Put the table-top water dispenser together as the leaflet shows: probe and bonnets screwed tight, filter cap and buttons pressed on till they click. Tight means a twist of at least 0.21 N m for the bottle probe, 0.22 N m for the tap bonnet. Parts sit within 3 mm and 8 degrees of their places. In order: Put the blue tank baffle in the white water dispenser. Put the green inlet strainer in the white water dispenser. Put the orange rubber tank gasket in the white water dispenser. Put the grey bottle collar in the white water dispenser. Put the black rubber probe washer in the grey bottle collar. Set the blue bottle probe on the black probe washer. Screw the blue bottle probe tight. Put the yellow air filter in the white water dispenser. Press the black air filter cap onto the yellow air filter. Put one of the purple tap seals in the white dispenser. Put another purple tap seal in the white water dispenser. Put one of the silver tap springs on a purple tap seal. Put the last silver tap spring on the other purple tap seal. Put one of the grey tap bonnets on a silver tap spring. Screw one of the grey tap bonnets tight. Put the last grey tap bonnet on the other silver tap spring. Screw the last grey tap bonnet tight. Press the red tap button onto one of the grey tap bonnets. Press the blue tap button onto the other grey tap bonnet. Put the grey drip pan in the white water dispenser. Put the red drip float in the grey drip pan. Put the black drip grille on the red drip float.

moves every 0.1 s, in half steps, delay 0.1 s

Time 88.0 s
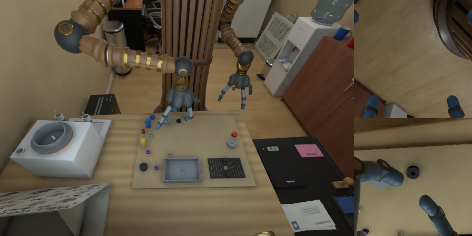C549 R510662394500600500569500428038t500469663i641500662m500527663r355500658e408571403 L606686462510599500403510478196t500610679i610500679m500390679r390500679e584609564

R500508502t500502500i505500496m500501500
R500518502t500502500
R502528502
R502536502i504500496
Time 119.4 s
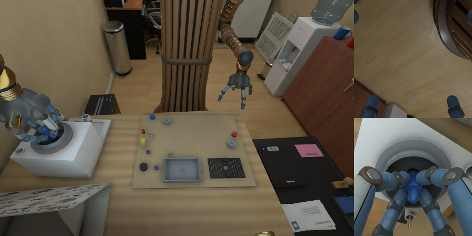C549 R390626336500600500408500540021t500480678i520500678m500521678r480500679e377499423 L606686462511599500403510478196t500610679i610500679m500390679r390500679e584609564

R502500502500582502500
R502500502498544500500
hold
R500500502500500500500
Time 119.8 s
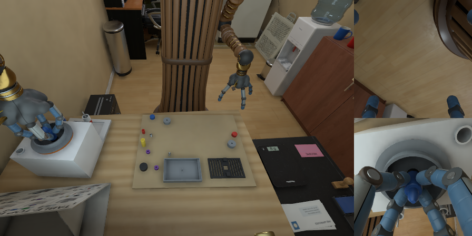C549 R390626336500600500444500583021t500480678i520500678m500521678r480500679e380495421 L606686462511599500403510478196t500610679i610500679m500390679r390500679e584609564

hold
hold
R502502502t500511494i483500491m499483491r518499490
R502504504t500502499i497500499m500497499r503500499e494512502
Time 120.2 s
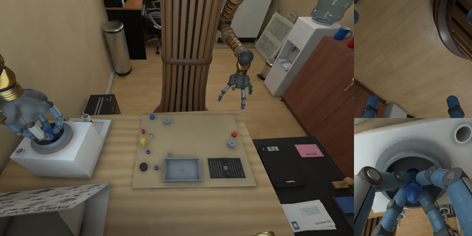C549 R390626336501600500444500583021t500480678i520500678m500521678r480500679e380495421 L606686462511599500403510478196t500610679i610500679m500390679r390500679e584609564

R502504504500490500500t500499500i501500500m500501500r499500500e490518506
R502504502500478500500t500499500i501500500m500502500r499500500e484530509
R502504502500444500500t500498500i502500500m500502500r498500500e463564527
R502502502500412500500t500498499i502500499m500502499r498500499e448598544
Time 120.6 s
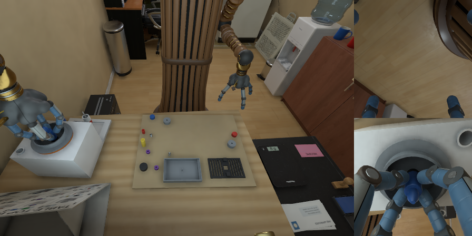C549 R390626336500600500434500575025t500478679i523500679m500523679r478499679e377498423 L606686462511599500403510478196t500610679i610500679m500390679r390500679e584609564

R502500504500402500500t500495500i504500500m501504500r494501500e452614546
R502498502498404500500i504500500e471588531
R502496500498406502500m500503501
R504496502500404502500r499500500
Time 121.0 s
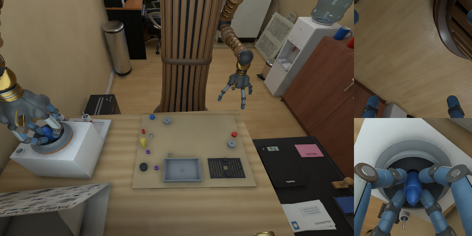C549 R389627336501600500401501512034t500473678i527500679m500527679r473500679e368518431 L605686462511599500403510478196t500610679i610500679m500390679r390500679e584609564

R502496502500406500500e498512504
R500498502500408500500
R500498502500408500500e500510500
R502498502500408500500
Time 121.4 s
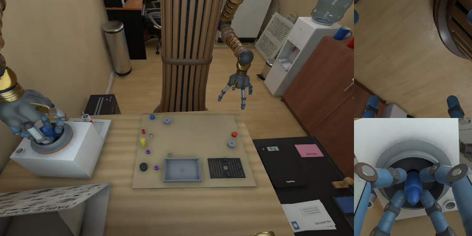C549 R390627337500600500418500443035t500473679i527500679m500527679r472500679e367521432 L606686462511599500403510478196t500610679i610500679m500390679r390500679e584609564

R502496502500408500500e500506500
R502496502500408500500
R502498500500408500500e500504498
R504500502500408500500
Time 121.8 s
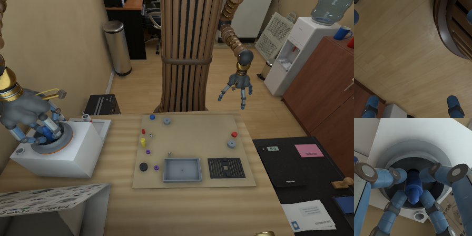C549 R389627336500600500476500403035t500473679i527500679m500527679r472500679e367523433 L606686462511599500403510478196t500610679i610500679m500390679r390500679e584608564

R502496502500406500500e498504500
R502498502500406500500
R502498502500408500500e500502500
R502498502498408500500
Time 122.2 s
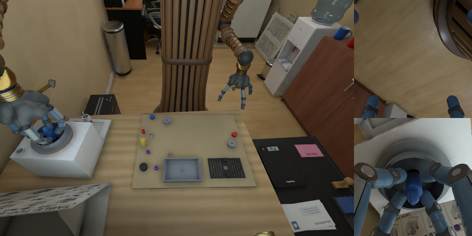C549 R390627336501600500546500411035t500473679i527500679m500527679r472500679e367524433 L606686462511599500403510478196t500610679i610500679m500390679r390500679e584609564

R502496502498408500500e500500498
R502498502500408502500
R502496502500408502500
R504498502500408500500e500506500
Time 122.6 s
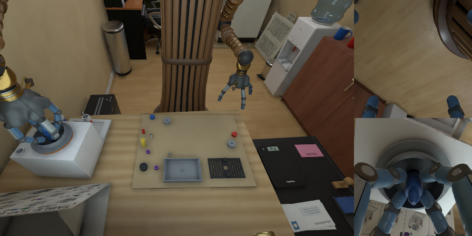C549 R389627336500600500593500464035t500473679i527500679m500527679r472500679e367524433 L606686462511599500403510478196t500610679i610500679m500390679r390500679e584609564

R502496502500408500500
R502496502500408500500e502502496
R502498502500408500500
R502498502498406500500e500506498
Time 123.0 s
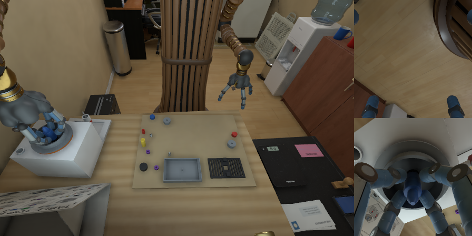C549 R389626336500600500594499534035t500473679i527500679m500527679r472500679e367525433 L606685462511599500403510478196t500610679i610500679m500390679r390500679e584609564

R502498502498406500500
R502496502500408500500e500504502
R502496502500408500500e502498496
R502498502500408500500
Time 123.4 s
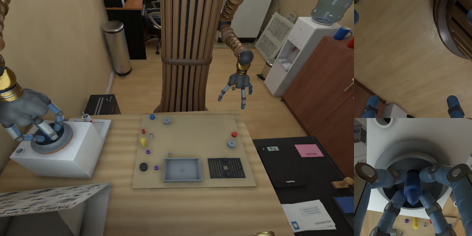C549 R389626336501600500548500588035t500473679i527500679m500527679r472500679e366526434 L606686462511599500403510478196t500610679i610500679m500390679r390500679e584610565

R502498502500424500500t500504500i495500500m500495500r505500500e500504502
R502498502498458500500
R504498502498486500500t500504500i495500500m500494500r505500500
Rt500504500i495500500m500494500r506500500
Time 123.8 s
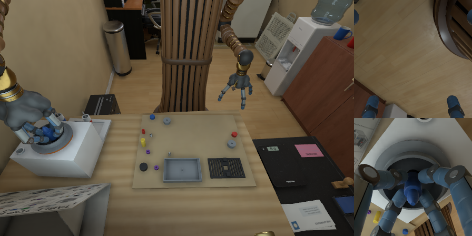C549 R390627336501600500504500600028t500476679i524500679m500524679r476500679e366527434 L606686462511599500403510478196t500610679i610500679m500390679r390500679e584610564

R502498502500500500500t500504500i495500500m500494500r506500500
Rt500499500i500500499m500500499r503500499
R502498502500518502500t500506496i490500494m500488493r511500493
R502500502500556502500t500514492i479500487m500478486r521500487e502498496
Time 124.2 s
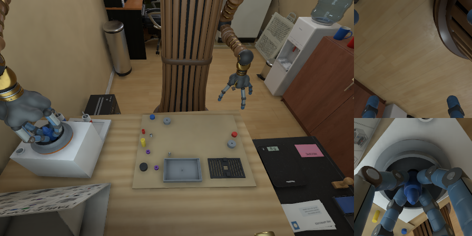C549 R390626336500600500505500600025t500477679i523500679m500522680r478500680e366527434 L606686462511599500403510478196t500610679i610500679m500390679r390500679e584609564

R502498502500584500500t500520488i471500482m500470481r529500481
R500496502500592500500t500519489m499471482e502496496
R500496502500592500500i472501483r527499483
R502496502500592500500t500518490e502496496
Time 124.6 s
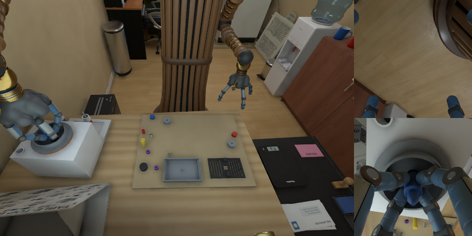C549 R390627336500600500562500578021t500479678i521500678m500520678r480500678e367526434 L606686462511599500403510478196t500610679i610500679m500390679r390500679e584609564

R502496502500592500500 Le500508498
R502496502500592500500
R502496502500592500500e502494496
R502496502500592500500
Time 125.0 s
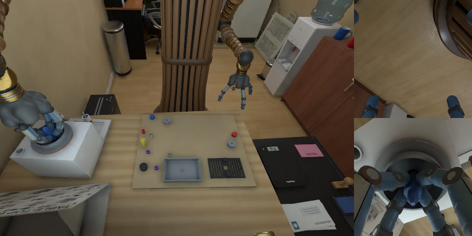C549 R390627336501600500598500518021t500479678i521500678m500520678r480500678e366526434 L606686462511599500403510478196t500610679i610500679m500390679r390500679e584609564

R502496502500592500500
R502496502500592500500e500498496
R502496502500592500500
R502496502500592500500e502496498
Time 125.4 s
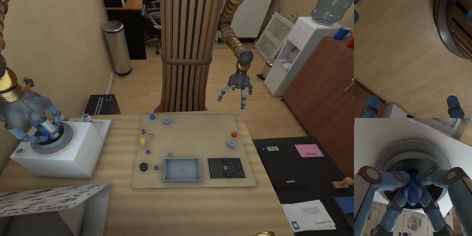C549 R390627336500600500586500449021t500479678i521500678m500520678r480500678e367525433 L606686462511599500403510478196t500610679i610500679m500390679r390500679e584609564

R502496502500592500500
R502496504500592500500e500496496
R502496504500592500500
R502496502500592500500e504494496
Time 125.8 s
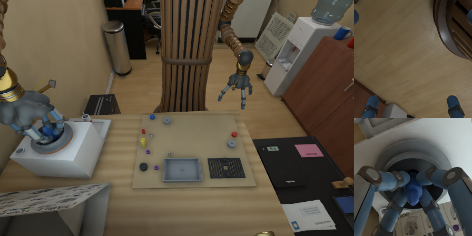C549 R390627336500600500531500405021t500480678i521500678m500520678r480500678e367524433 L606686462511599500403510478196t500610679i610500679m500390679r390500679e584609564

R502496502500592500500
R502496502500592500500
R502496502500592500500e502494498
R502496502500592500500
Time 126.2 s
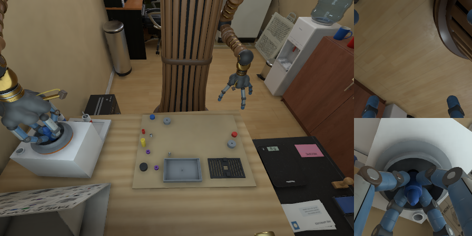C549 R390627336500600500461500408021t500479678i521500678m500520678r480500678e367523433 L606686462511599500403510478196t500610679i610500679m500390679r390500679e584609564

R502496502500592500500e502498496
R502496502500592500500e502492498
R502496502500592500500
R502496502500592500500e502496496
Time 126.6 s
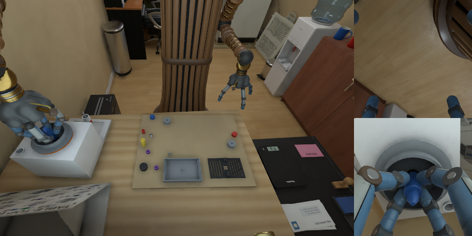C549 R389627336500600500410500456021t500479678i521500678m500520678r480500678e367522432 L606686462511599500403510478196t500610679i610500679m500390679r390500679e584609564

R502496502498592500500
R502496502500590502500e502494498
R502496502500590500500e504492492
R502496502500592500500
